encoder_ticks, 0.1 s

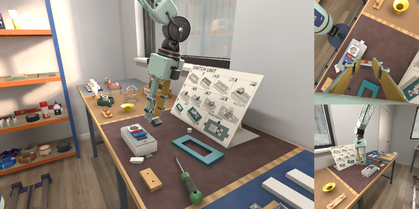R joints 10 38 99 9 56 53, 733 -84 106, -21 17 -96, 92 37 -14, 46. Torso joints 92. Base. Camera 412 -710 390, 45 83 -33, 87 -48 -3
2164,2486,3179,2146,2691,2652,46,92,0,0,2048

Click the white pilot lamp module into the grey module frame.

2250,2513,3159,2275,2796,2544,24,92,0,0,2048
